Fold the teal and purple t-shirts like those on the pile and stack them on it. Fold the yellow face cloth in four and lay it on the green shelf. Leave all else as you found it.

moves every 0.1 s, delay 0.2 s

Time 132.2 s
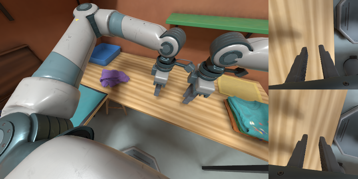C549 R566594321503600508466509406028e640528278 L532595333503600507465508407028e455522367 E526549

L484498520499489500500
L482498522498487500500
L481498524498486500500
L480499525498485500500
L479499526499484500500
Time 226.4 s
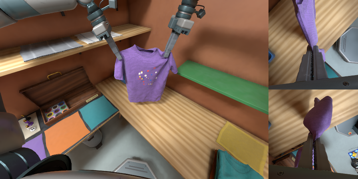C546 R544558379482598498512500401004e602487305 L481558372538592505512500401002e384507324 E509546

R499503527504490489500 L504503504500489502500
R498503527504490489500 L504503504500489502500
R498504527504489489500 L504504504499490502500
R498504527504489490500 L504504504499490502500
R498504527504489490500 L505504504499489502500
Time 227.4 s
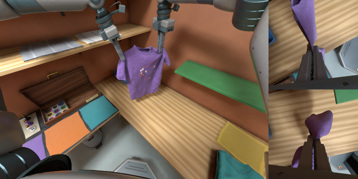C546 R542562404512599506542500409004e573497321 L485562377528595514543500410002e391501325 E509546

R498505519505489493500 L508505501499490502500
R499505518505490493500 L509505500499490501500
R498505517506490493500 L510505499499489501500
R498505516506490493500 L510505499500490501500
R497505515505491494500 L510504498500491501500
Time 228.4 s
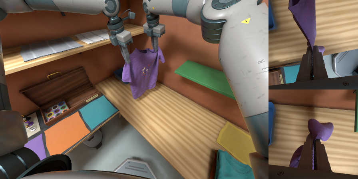C546 R539567421527593525567500426004e560506327 L492568378520596518567500426002e402495328 E509546

R500500501
hold
hold
hold
hold
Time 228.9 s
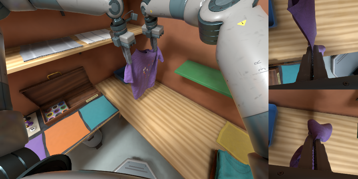C546 R538568423529591529571500429004e559507327 L493568378519596519571500430002e405494328 E509546

hold
hold
hold
hold
E488504
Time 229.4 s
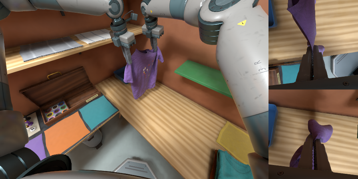C546 R538568423529591529571500429004e559507327 L493568378519596519571500429002e405494328 E509546

E465512
E441520
E432523
E446518
hold
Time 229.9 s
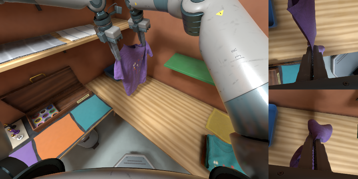C549 R509567427524591533581500441004e544506335 L472568376515596521581500441002e392493313 E500549

hold
hold
hold
hold
hold
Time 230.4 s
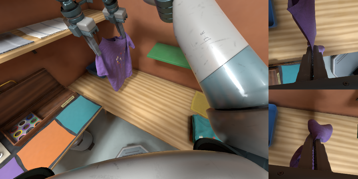C552 R481567427519591536588500453004e529506341 L451567370512596523589500454002e381493297 E491552

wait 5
R504505498 L503505498
R505512497 L505512497
R508518495 L507518495e505505508
R509520494 L509519495
R511519494 L510518494499500501500
R512518493500499501500 L512518493
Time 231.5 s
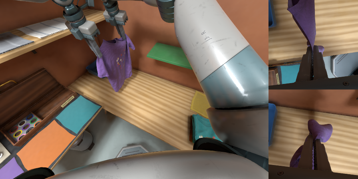C552 R481570426519591536589500453004e531506342 L452570370512596523589500454002e382493298 E491552

R514517491 L514517492
R517516490 L516516490501500501500
R519515488501500501500 L519515489
R522515487501500502500 L521515487501500501500
R525514486e532499505 L524515486e518497512
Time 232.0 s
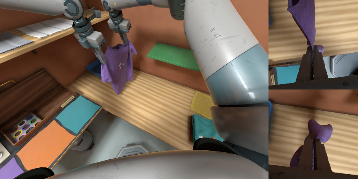C552 R486579423518591536589500454004e539504343 L457579367511597523589501454002e384495301 E491552

R526515486500500502500e534504506 L526514485501500501500
R526515486e533506506 L526515486501500502500
R525517486501500502500e530504504 L525516486
R524517486 L524517486501500502500
R524518486501500502500 L523518485
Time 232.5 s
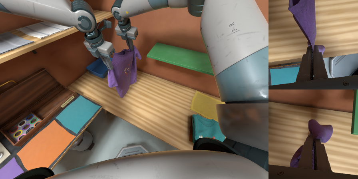C552 R497587418516591537589503454004e556503345 L468587362509597524588504454002e393492306 E491552

R523518486 L523519485501500502500
R524520486501500502500e528510503 L523520486
R523521486e531517505 L524520486501499502500
R524521486501500502500 L523520486
R523520487 L523520486501500502500
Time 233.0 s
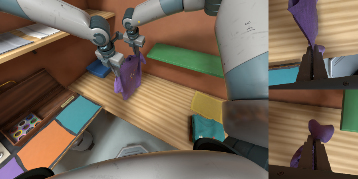C552 R506594413514591539589506454004e566503345 L477594357507597525588506454002e402492311 E491552

R523520486501500502500 L522520486501500502500
R522521486e527517502 L522521486
R522521486501500502500e530523503 L521521487502500501500
R521521487e528524503 L521521487502500502500
R521520488501500502500e525517500 L521520487
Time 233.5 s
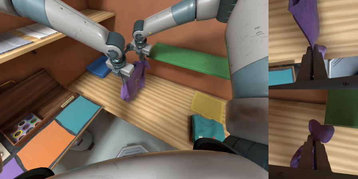C552 R516604408511591540588509454004e579508346 L487604351504596526588509454002e414494317 E491552

R520520488501500502500 L520520487501500502500
R520519488 L519519487
R518519487501500501500e523519499 L518519487501500502500e530511510
R518519488501500501500e526526499 L518519488e531511509
R518518489501500502500 L518519489501500502500
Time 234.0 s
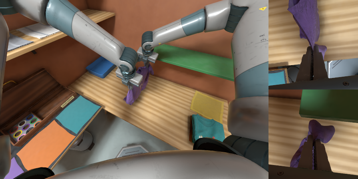C552 R526613403509591541588512454004e591515345 L496613346501596528588512454002e427497322 E491552

R517517490 L517518489
R516517490501500502500 L516517489501500501500
R514517490 L514516490501500501500
R514516490501500501500 L513515490501500501500
R513514491e518519496 L513514491501500501500
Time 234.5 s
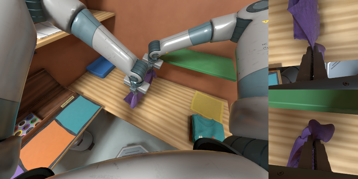C552 R533622399506590542588515454004e601523344 L504622342499596529588515454002e440502326 E491552

R512513492501500501500e518523496 L512514491501500501500
R511512493e516520496 L511512492501500501500
R507508495e511512497 L507508495
hold
hold
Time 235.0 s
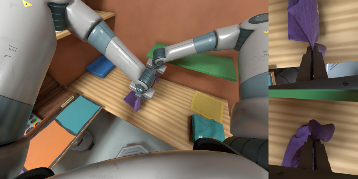C552 R540629395505590543587517454004e609531342 L510629339497595530587517455002e450507328 E491552

hold
hold
R500499499
hold
L499499498
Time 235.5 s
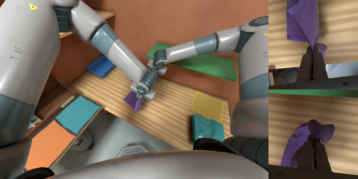C552 R540630395505590543587517454004e610532342 L511630338497595530587517455002e451508328 E491552

R498498499 L498499498
L497499498
hold
hold
hold
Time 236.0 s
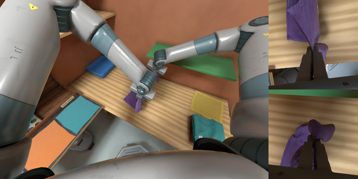C552 R540630395505590543587517454004e610532342 L511630338497595530587517455002e451508328 E491552

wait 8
R498499499
R497499499501499500500 L498499499 B500500499
R495499500 L496499500 B499500497
R494499501 L495499500500499500500 B499500495
R492498502500499500500 L494499500 B499500494
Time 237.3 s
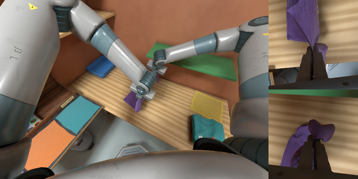C552 R540630395505590543588517455004e610532342 L510630338497595530587517455002e450508328 E491552

R489498502500498500500 L493499500501498501500 B499500493
R487499503500497500500 L491499500501498501500 B499501492
R485499504 L490499500500497500500 B499501490
R484498504501497500500 L488499501500497500500 B498501489
R481498504501497500500 L487499502500497500500 B498500488
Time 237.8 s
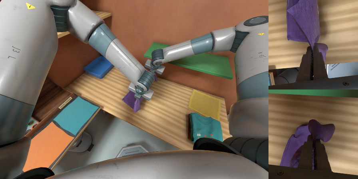C552 R536630396503590543589517457004e607532344 L508630339496595530588518457002e449508328 E491552

R480498504501497500500 L486499501500497500500 B498500487
R479499505500497500500e481500508 L485498502500497500500e490498500 B498500485
R477500506500496500500e481499508 L484499502500496500500 B497501484
R475499506500495500500e477500509 L483499502501496500500 B497501483
R473498506501495500500 L481499501501495500500 B497501482
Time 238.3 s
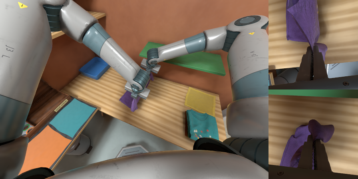C552 R528630399502590544590517461004e600533347 L502630340495595530590517461002e444508328 E491552

R471498505501495500500 L481498501500495500500 B497501481
R470499505500496500500 L480499502500495500500 B497501480
R469499505500495500500 L479499502500495501500 B497501480
R467498506500495500500e474502508 L478500501500495501500 B497501479
R467499505501495501500e472503508 L477499501500495500500 B496501478
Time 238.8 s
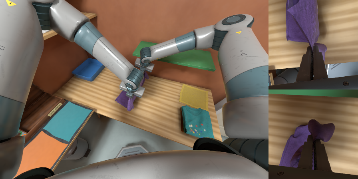C552 R516630402499590543593517467004e591533351 L494630342493595529593517467002e438507328 E491552

R465498504501494501500 L477499500500495500500 B496501477
R464499503501494500500 L476499500501494500500 B496501477
R464498503500494500500 L476499500501494500500 B496501476
R463499504500494500500 L475499500500494500500e481499497 B496501476
R462499503500494500500 L475499499500494501500e482498497 B496501475
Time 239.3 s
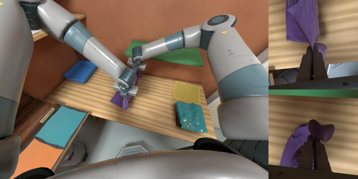C552 R501630404495590543595518475004e580534354 L485630342490595529595518475002e431506327 E491552

R462499502501494500500 L475499498500494501500e482497496 B497501475
R462498501501494500500 L474499498500494501500e481499496 B496501475
R462498500501494501500 L474499498500494500500e479498495 B496501475
R461499499500494501500 L475499497500494500500 B496501475
R461499499500494501500e468504501 L475499496500494500500 B496501475
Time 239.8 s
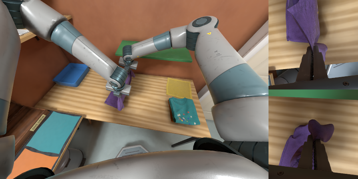C552 R485630405491590543597517484004e567535355 L474630342487595528597518483002e423505325 E491552

R462499499501494500500e465506501 L475499497500493501500 B496501475
R462499498501494500500e467507500 L475499496500494501500 B496501475
R463499497501494500500e469507499 L476499495500494500500 B496501476
R464499497500494500500 L476499495500494500500 B496501476
R464498496500494501500 L477499495500494500500 B496501476
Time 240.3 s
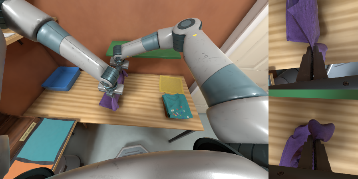C552 R468630405487590542598517493004e553537356 L463630341485595526598518492002e415504322 E491552

R465498495501494501500 L478499495500494501500 B497501477
R466499494501494501500 L478499494500495501500 B497501478
R467499494501494500500 L479499494501495501500 B497501478
R469499494500495500500 L480499494501495500500 B496501479
R470498494500495500500 L481499493500495500500e484499493 B496501480
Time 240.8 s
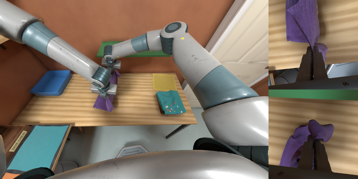C552 R453630403483590540598518501004e541540354 L453630339483595525598518501002e406505319 E491552

R471498493501495500500 L482499493500495500500e485499493 B497501481
R473499493501495501500 L483499494500495500500e486499493 B497501481
R475500494501496501500 L484499495500495500500 B497500482
R476500494500496500500 L485499494500496501500 B497500483
R478498494500496500500 L486499494500496501500 B498501485
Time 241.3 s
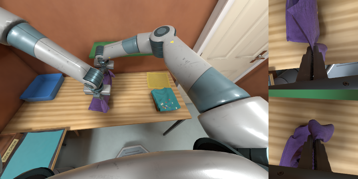C552 R439630401480590539598518509004e531542352 L445630337481595524598517508002e399504316 E491552

R479498493500496500500 L487499494500496501500 B498501486
R481498494 L488499494 B498500487
R483499494501497501500 L490499494500497500500 B498500488
R486498495 L492499495500497500500 B498501489
R488499495501497500500 L493499496 B498501490
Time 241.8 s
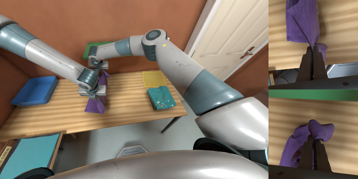C552 R430630398479590538598517514004e523545349 L439630335480595523598518514002e394504314 E491552

R489499495500498500500 L493499496500498501500 B499500492
R491499496500498500500 L494499496 B499500494
R493499496 L496499497500498500500 B499500495
R496498498 L497499497 B499500496
R497498498 B500500497
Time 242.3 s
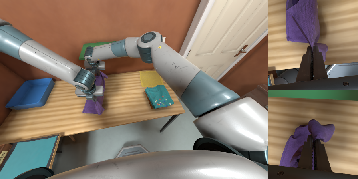C552 R424630397477590537597518517004e519546347 L435630334479595522597518517002e391505312 E491552

R499498498
R500499498500499500500
hold
hold
hold
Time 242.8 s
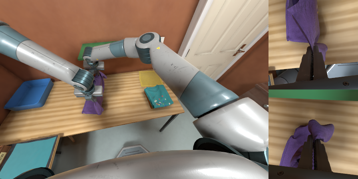C552 R423630396477590537597517518004e517546347 L434630333479595522597517518002e390505311 E491552

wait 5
R505502499502500501500 L506503499500500501500e500512506
R510506499503500503500 L510507500500500502500e501522511
R514510499503500504500 L514511500500499503500e502531516
R516512500503501505500 L516512501500499504500e505534518
R516513499503501505500 L518513501500499504500e507536519
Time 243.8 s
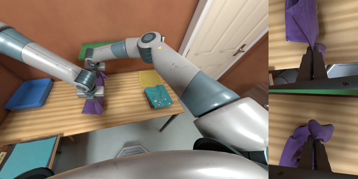C552 R424631396475589539596519518004e519546348 L436631334478595521597518518002e390507313 E491552

R516514500504501505500 L518514501500500504500e510537519
R517515500503500504500 L518515501500500504500e510538518
R518516501501500504500 L519516501499500504500e512538517
R520517502499500504500 L520517502498499504500
R521518502499499504500 L521517502498499504500
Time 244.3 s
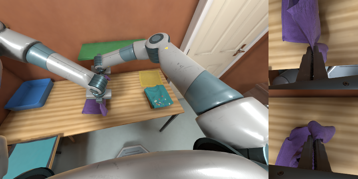C552 R431638397470585543595524519004e528548351 L443638334472594520595524518002e393523321 E491552

R522518503499499504500 L522518502498499504500
R522518502498499504500 L523518502498500503500
R522519502498500504500 L523519502498500503500
R522519502498500504500 L522520502497499504500
R522520502497499504500 L522520502497499504500
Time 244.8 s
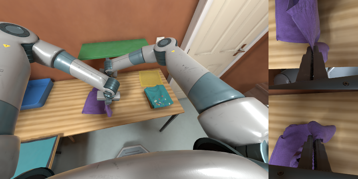C552 R439646398465584541593530519004e539554353 L452646336467593517594530518002e404534328 E491552

R523520503496498505500e524516502 L522520503497499505500
R523520504495498505500e523513501 L522520503497499505500
R522520503494498505500e522514500 L522521503496499505500
R522520503493497505500 L522521503496499505500
R522520503493497504500 L521520503496499505500
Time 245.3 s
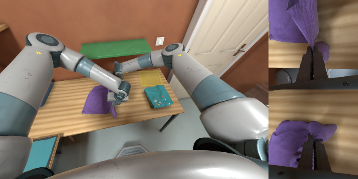C552 R449655400458584535591537518004e550560355 L461655338460591511591538518002e418543334 E491552

R521521502494497504500 L521520503496499505500
R521520503494498504500 L521520503497498505500
R520520502494498505500 L521520502497499504500
R520519503494498505500 L520519502497499504500
R519519502493497505500 L519518503496499504500e525529498
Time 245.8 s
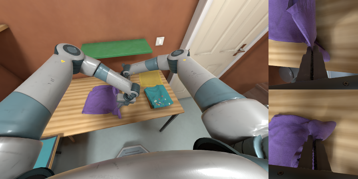C552 R458665402452584525588545518004e559567354 L470665340453588504587546518002e433553336 E491552

R519518503493496504500 L519518503496498505500e523534496
R518517502493496504500 L518518503496498505500e524534495
R518517502493495504500 L517517502496498505500e522537493
R517516502493495504500 L517516502496498505500e520536491
R516515501493495504500 L516515501496498505500
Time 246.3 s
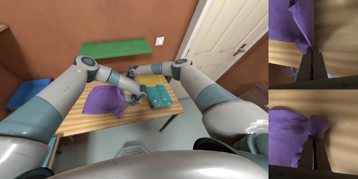C552 R466673404445583513584552516004e566578352 L479673341447585497583553516002e444566335 E491552

R515514501493496504500 L514514502497498504500
R514513501493496504500 L514513502497498504500
R513512501494496504500 L513512502497499504500
R511510500495497503500 L511511501497499503500
R507507499497498502500 L507507500499499502500
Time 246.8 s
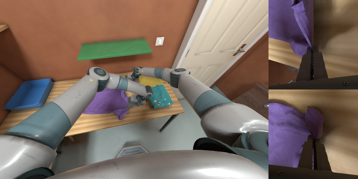C552 R474681405439580498578560516004e566592347 L486681343441580489579560515002e457580331 E491552

hold
hold
hold
hold
hold
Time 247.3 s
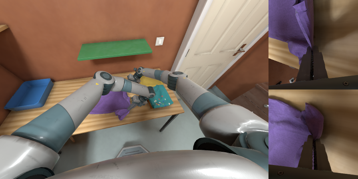C552 R476683405438578495577562515004e564595346 L488683343440579488577562515002e461583329 E491552

hold
hold
R499497498 L499499499
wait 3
R503502499499499500500 L502502500500500501500
R506505500498499501500 L505504500499501502500e511513493
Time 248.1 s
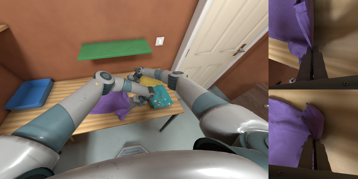C552 R475683405438578495577562515004e564595346 L488683343440579488577561516002e461583330 E491552

R507508501497498502500 L507507499499501503500e513518490
R507507500 L507507499e515519491
R505505499498499501500 L504505499500500502500e511513493
hold
R500499498500500500500
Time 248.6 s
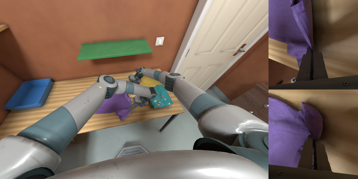C552 R478685406437577491576564515004e560597345 L490685344437577487576564514002e464587327 E491552

R500498498
hold
hold
hold
hold
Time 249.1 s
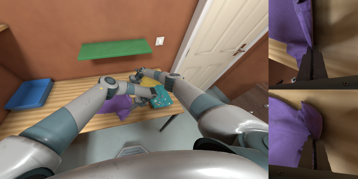C552 R479686406437577491575564515004e560597345 L491685344437577487575564514002e465589326 E491552

hold
hold
hold
R499499498500500500522 L500499499500500500523
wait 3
R500498498
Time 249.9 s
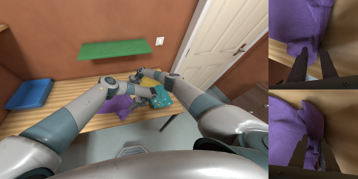C552 R478686406437577491575564515026e559598344 L491685344437577487575564514025e466589326 E491552

hold
hold
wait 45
R505495499501500498500 L504496500501500498500
R511491500501500495500 L510492500502500495500
R516486500502500493500 L514488501502500493500
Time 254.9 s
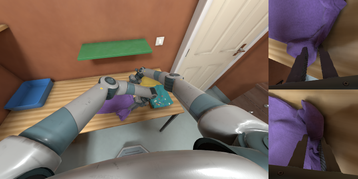C552 R478686406437577491575564515026e559598344 L491685344437577487575564514025e466589326 E491552

R516483500502500492500 L515485501502500491500
R514480500504502490500 L514482500502500490500
R512477500506503489500 L512479500502500488500
R509474498508503488500 L510475498502500487500
R508473496509503488500 L507473497502500486500
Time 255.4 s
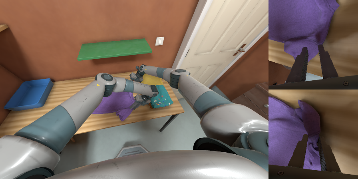C552 R485680407446584495583554516026e570587348 L497680344446584490582554516025e460582330 E491552

R505472494509503489500 L504472495502500487500
R502473492509503490500 L501473494502500488500e468480508
R499474491509503491500 L499475492502500489500e468482506
R497476490508502491500 L498476491502500490500e470482505
R496477490507502491500e488466507 L496478489501500491500
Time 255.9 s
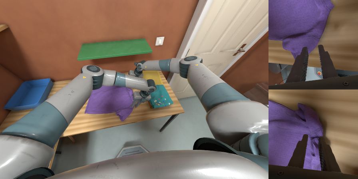C552 R488670406459591508590539518026e576573352 L500670343462592493591538517025e448575333 E491552

R494478489507502492500 L494479489501499491500
R493480489506502493500 L493481489501499492500
R493484489505502494500 L493484490501500493500
R495489492503501496500 L495489493
L497495496500500498500
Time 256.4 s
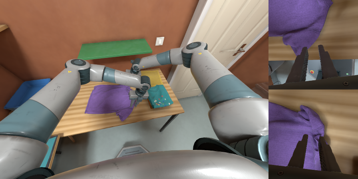C552 R486660402471594520595525519026e573557355 L498661340476597496595524519025e434568335 E491552

hold
hold
hold
R504497494500500498506 L491498496500503499506
R508496489500500496500 L482496494500507497500
